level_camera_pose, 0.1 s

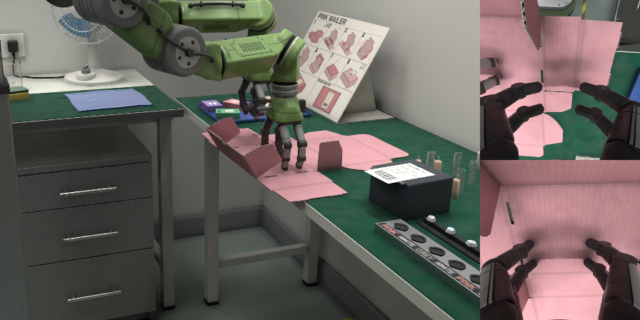R 108 511 1517, 1 100 1, -40 0 92, 79, tips 19 -48 147, 18 48 146, -18 48 147, -18 -48 147. L 54 461 1702, 1 100 -4, -40 4 92, 52, tips 18 35 134, 18 -33 132, -18 -32 131, -18 31 131. Base. Camera 1281, 1 32 95, 100 -2 0
R527628629501600501460500592079t500500500i500500500m500500500r500500500 L513615676501600496460504592052t500500500i500500500m500500500r500500500 B500500500

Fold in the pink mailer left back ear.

R526632629500600500461500592082i500503502m500502501r500504502 L522624681503600492460509591048t500497499i500501498m500501499
